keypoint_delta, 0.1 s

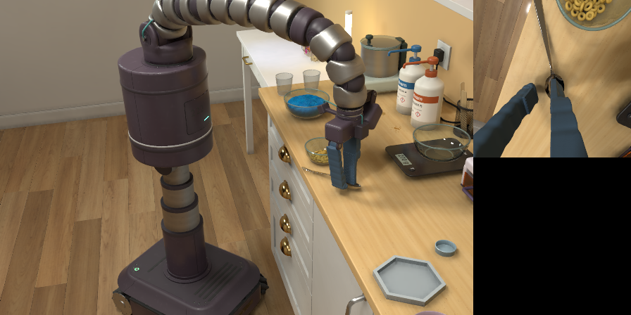R 250 805 1258, 3 100 -3, 69 0 72, 28. Camera 831, -3 50 87, 100 5 0

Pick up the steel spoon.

R500502501500500499500500499
